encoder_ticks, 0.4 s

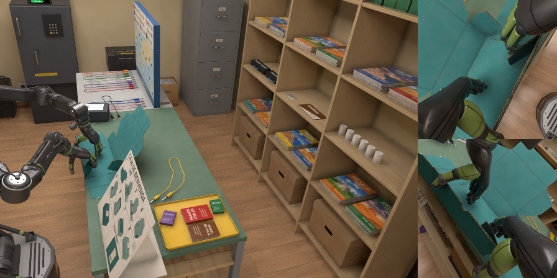R joints 64 46 -76 117 43 -68 50, 469 -113 902, 0 0 -100, 92 39 0, 79, tips 15 0 125, 21 94 125, 4 94 125, -12 95 122, -27 95 107. L joints 70 20 -75 83 63 -85 36, 498 45 890, -37 17 -91, -83 37 41, 96, tips 16 9 123, 22 -106 124, 4 -105 125, -12 -107 121, -28 -103 103. Torso joints 430. Base. Camera 480 -1515 1899, 35 78 -52, 93 -36 7
2772,2569,1179,3377,2542,1279,2620,79,15,0,125,21,94,125,4,94,125,-12,95,122,-27,95,107,2849,2270,1191,2994,2763,1077,2462,96,16,9,123,22,-106,124,4,-105,125,-12,-107,121,-28,-103,103,430,0,0,2048

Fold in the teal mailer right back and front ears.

2775,2640,1199,3336,2613,1345,2523,80,15,0,125,21,94,126,4,95,125,-12,95,122,-27,96,106,2878,2157,1189,2771,2837,1004,2386,96,15,8,123,21,-106,124,7,-127,120,-12,-108,121,-28,-104,102,429,0,0,2048
